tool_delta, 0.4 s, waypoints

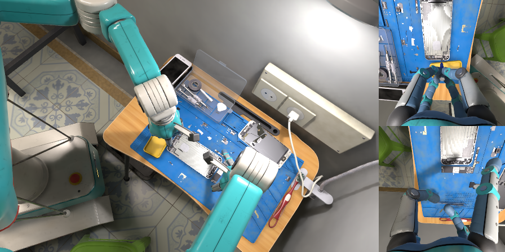R 142 705 105, 0 100 0, 99 0 16, 16, tips 0 -15 111, 93 0 111, 0 14 111, -95 0 110. L -23 692 243, 10 100 -3, 18 -4 -98, 3, tips 0 8 123, 8 0 123, 0 -8 123, -9 0 124. Base. Camera 785, 4 93 36, 100 -5 0

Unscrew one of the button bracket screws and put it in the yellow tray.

R500500500500500500501i503500496m500500500r499500499 L499502500499499389497t500490494i484502490m499517490r518502490 B500500500
